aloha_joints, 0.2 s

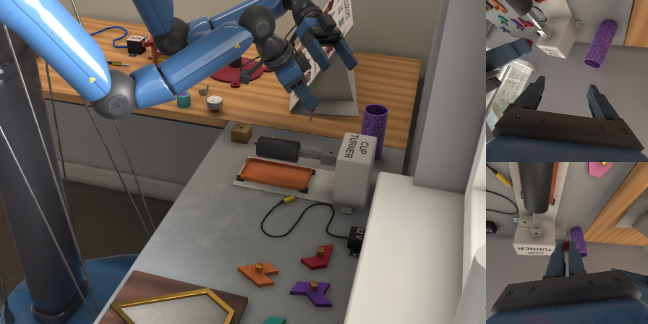R joints -38 24 91 -6 -83 11, 573 136 183, 49 24 -84, -44 90 1, 12. L joints 25 13 100 56 -83 -42, 611 257 227, 64 -61 -47, 56 79 -26, 82. Torso joints 736. Base. Camera 788 -1021 820, -25 79 -57, 95 30 0
[0.429, 0.235, 1.753, 0.971, -1.454, -0.725, 0.87, -0.657, 0.427, 1.595, -0.104, -1.456, 0.189, 0.13, 0.736, 0.000, 0.000, 0.000]

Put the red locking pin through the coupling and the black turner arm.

[0.429, 0.235, 1.753, 0.971, -1.454, -0.725, 0.87, -0.623, 0.478, 1.504, -0.248, -1.451, 0.421, 0.00, 0.736, 0.000, 0.000, 0.000]
